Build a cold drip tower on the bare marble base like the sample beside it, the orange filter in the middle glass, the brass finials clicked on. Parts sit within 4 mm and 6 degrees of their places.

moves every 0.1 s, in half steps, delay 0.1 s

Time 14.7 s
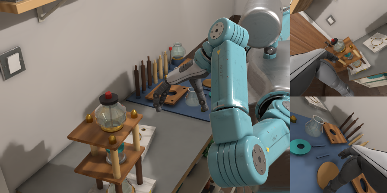C530 R567703654500600500400500500096t515488623i524605624m506606625e641620619 L512616443500600500599500484096t515512623i521394624m504394625e534611380

R502518503
hold
R500500500
hold
R500502500
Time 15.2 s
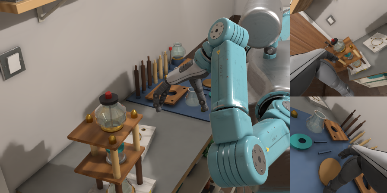C530 R567706654500600500400500500096t515488623i524605624m506606625e641623619 L512616443500600500599500484096t515512623i521394624m504394625e534611380

R500514500
R502526499t500502501i500494501m500497500
R500526500t500504501i500492501m500495500
R500520500t500505501i500493501
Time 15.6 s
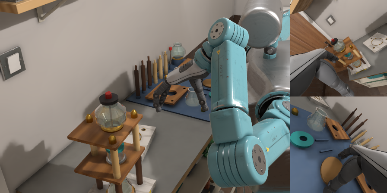C530 R568710654500600500400500500096t515489623i524600625m506604625e640625620 L512616443500600500599500484096t515512623i521394624m504394625e534611380

Rt500506501i500495500m500495500
Rt500505501i500495500m500495500
Rm500495500
Rt500498500i500501500m500494500
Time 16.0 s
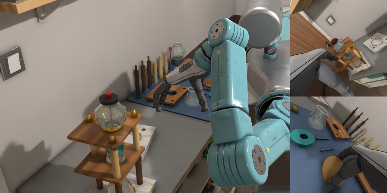C530 R567711654500600500400500500088t515494624i524595625m506599625e640625620 L512616443500600500599500484096t515512623i521394624m504394625e534611380

Rm500494500
Rm500494500
Rm501494501
Rm501494501
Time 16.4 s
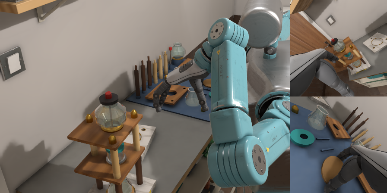C530 R567711654500600500400500500088t515492624i524596625m506594625e640625620 L512616443500600500599500484096t515512623i521394624m504394625e534611380

hold
Rm500495500
Rt500504501i500499500m500499500
Rt500508502i500496501m500498500
Rt500511503i500495501m500496500
hold
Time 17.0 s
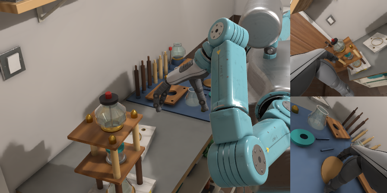C530 R568711654500600500400500500085t515493625i524594626m507593625e640625620 L513616443500600500599500484096t515512623i521394624m504394625e534611380

Rm500494500
hold
R500500500
R500484500
R496464498
R475450485
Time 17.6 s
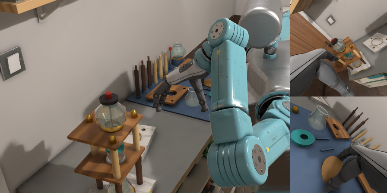C530 R568710654500600500400500500084t515494625i524594626m507593625e640625620 L512616443500600500599500484096t515512623i521394624m504394625e534611380

R449450470498498501500
R427466456
R414484447500496500500
R407492442
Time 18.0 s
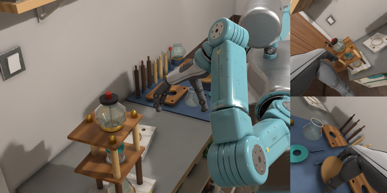C530 R556700647500600500400500499084t515494625i524594626m507593625e634617623 L513616443500600500599500484096t515512623i521394624m504394625e534611380

R405494443500496500500
R407494442
R408494441499498503500
R409494438499496503500
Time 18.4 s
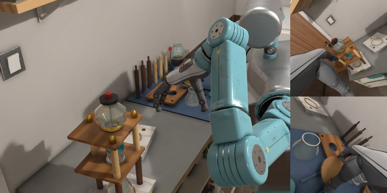C530 R538699636501600500400501496084t515494625i524594626m507593625e623615628 L512616443500600500599500484096t515512623i521394624m504394625e534611380

R411492437
R413492433500498500500
R417492431500498500500
R419492427500496500500
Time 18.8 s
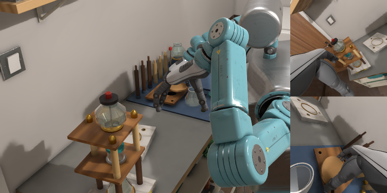C530 R519697623500600500400500494084t515494625i524594626m507593625e610624633 L512616443500600500599500484096t515512623i521394624m504394625e534611380

R423494423
R426494421501496502500
R429492417
R434492414498496501500e414546484
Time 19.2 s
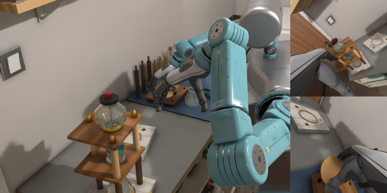C530 R502696606500600500400500491084t515494625i524594626m507593625e594637634 L512616443500600500599500484096t515512623i521394624m504394625e534611380

R439494411498496501500
R444494408500496500500t499507501i499497500
R448494403500496500500
R452494401
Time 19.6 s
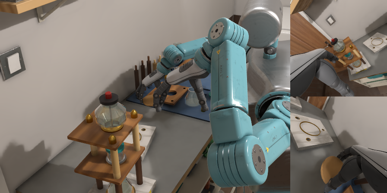C530 R487694584500600500401500488084t515494625i524593626m507593625e570649627 L512616443500600500599500484096t515512623i521394624m504394625e534611380

R455494401500496500500
R458494399
R458492399501496502500e421512443
R458494399501496502500
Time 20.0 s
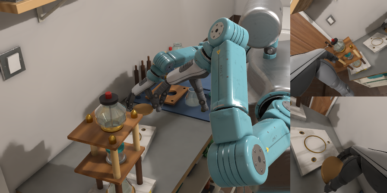C530 R478693563500600500401500486084t515493624i524593626m507593625e552654615 L512616443500600500599500484096t515512623i521394624m504394625e534611380

R459494401500496500500
R462502406498496501500
R467512417
R478524448
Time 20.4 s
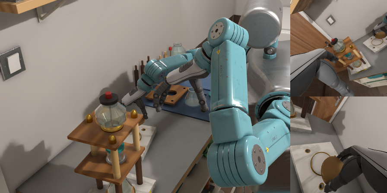C530 R469693542500600500401500483084t515494624i524593626m507593625e539656601 L512616443500600500599500484096t515512623i521394624m504394625e534611380

R490530476
R499522494500498500500
hold
hold
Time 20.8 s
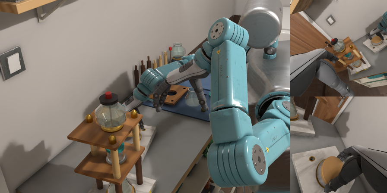C530 R467697537500600500402500482084t515494624i524593626m507593625e538659598 L512616443500600500599500484096t515512623i521394624m504394625e534611380

R500500500
R500502500
R496510500
R493518500t501508502i500498500
R495520499
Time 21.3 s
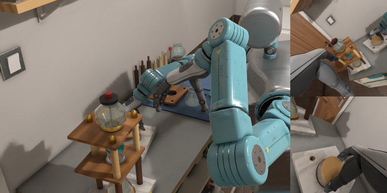C530 R466699537500600500402500482084t515494624i524593626m507593625e538659597 L513616443500600500599500484096t515512623i521394624m504394625e534611380

R497520499
R500520500
R500518500
R500516500
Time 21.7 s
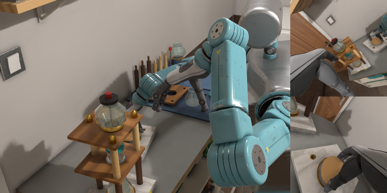C530 R466703537500600500402500482084t516494625i524593626m507592625e538661597 L512616443500600500599500484096t515512623i521394624m504394625e534611380

R499512498e500498500
hold
hold
hold
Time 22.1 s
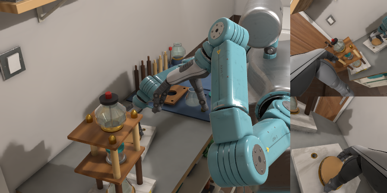C530 R466705537500600500402500482084t516493625i524593626m506592625e538661597 L513616443500600500599500484096t515512623i521394624m504394625e534611380

Rt500504501i500499500m500498500
Rt500501500i500501500m500500501
Rt500499500m500501500
Rt500499500i500502500m500502500
Rt500498500i500503500m500503500
Rt500498499i500503500m500504500
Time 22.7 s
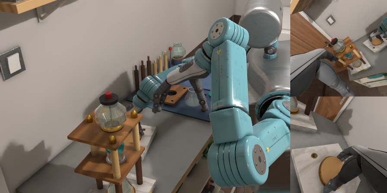C530 R466705537499600500402499482088t516491624i524595626m506593625e539661597 L513616443500600500599500484096t515512623i521394624m504394625e534611380

Ri500509499m500514500
R500500500t500497499i500508499
Rm500508500
Rt499500500
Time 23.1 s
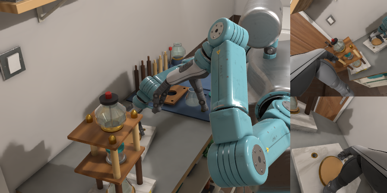C530 R466705537500600500402500482096t516489623i524603625m506604625e538661597 L512616443500600500599500484096t515512623i521394624m504394625e534611380

hold
Rt500501500
Rm500499500
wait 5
R500490500t500511501i500492501m500494500
R501470502t500516501i500486501m500489500
R514454515500496500500t499516501i500487500m500488500
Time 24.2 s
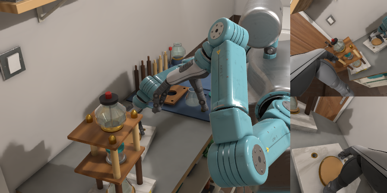C530 R466704537500600500402500482091t516495624i524600625m506602625e538660597 L512616443500600500599500484096t515512623i521394624m504394625e534611380

R537450538500490500500t499507500i500490499m500488500
R558456558500486500500t500504500i500496500m500495500
R573472571500482500500t500502500i500497500m500495500
R578484575500478500500t500505500i500498500m500499500
